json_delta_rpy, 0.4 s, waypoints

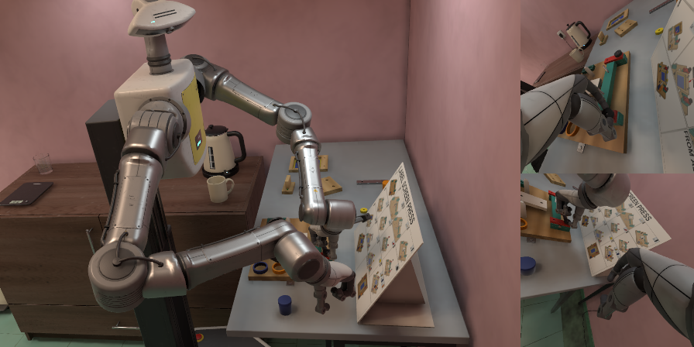R 465 -442 151, 0 0 -100, 74 67 0, 17, tips 16 27 122, 17 75 123, 7 47 80, -11 43 71. L 478 -131 60, 0 0 -100, 42 -91 0, 8, tips 17 -34 122, 18 -69 123, 7 -48 68, -12 -47 60. Base. Camera 399 -1259 922, -7 89 -45, 99 3 -11

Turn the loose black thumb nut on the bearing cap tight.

{"right": {"position": {"x": -0.2, "y": 0.0, "z": 0.2}, "thumb": {"thumb_x": 0.6, "thumb_y": 0.7, "thumb_z": 0.0}, "index": {"index_x": -0.4, "index_y": 0.0, "index_z": 0.0}, "middle": {"middle_x": 0.0, "middle_y": 0.0, "middle_z": 0.1}, "ring": {"ring_x": 0.0, "ring_y": 0.0, "ring_z": -0.4}}, "left": {"position": {"x": 0.4, "y": -0.4, "z": 5.0}, "rotation": {"roll": -0.1, "pitch": -0.2, "yaw": 33.5}, "grip": 0.11, "thumb": {"thumb_x": -0.2, "thumb_y": 2.1, "thumb_z": 0.2}, "index": {"index_x": -0.4, "index_y": -1.8, "index_z": 0.3}, "middle": {"middle_x": 0.0, "middle_y": 0.0, "middle_z": -0.1}, "ring": {"ring_x": 0.0, "ring_y": -0.1, "ring_z": 0.0}}}
